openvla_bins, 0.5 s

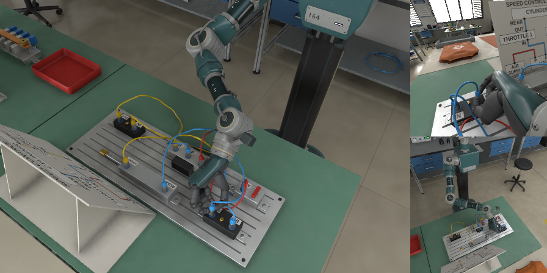R 16 184 807, 17 98 12, -93 20 -31, 3, tips 20 34 107, 18 58 108, 6 45 63, -10 43 56, -22 41 51. Base. Camera 782, 3 -66 -75

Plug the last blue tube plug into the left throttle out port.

128 134 137 127 125 132 0 128 128 128 128 128 128 128 128 128 128 128 128 128 128 128 128 128 128
